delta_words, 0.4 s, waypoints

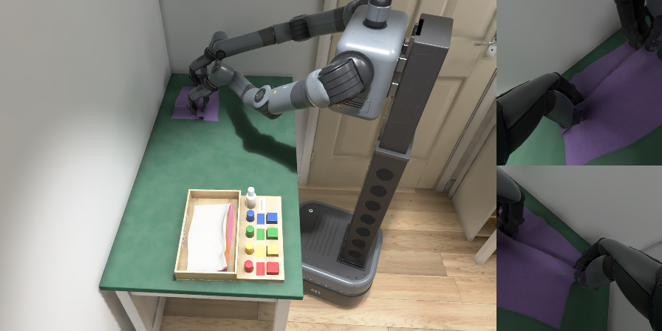R -222 1012 1503, 0 100 0, -100 0 1, 0, tips 17 46 121, 25 58 124, 6 57 124, -13 53 121. L -210 1034 1338, -1 100 0, 100 1 1, 10, tips 17 -35 123, 25 -62 125, 6 -61 125, -14 -60 121. Base. Camera 1051, 0 72 69, 100 0 0

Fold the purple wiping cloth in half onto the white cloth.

R left 1 down 1 away 1 tipaway 0t504523487i499482492m500490495r500501500 L right 1 down 4 near 1 tipright 1 close 10t501484494i499511496m500506498r501506500 B500500500
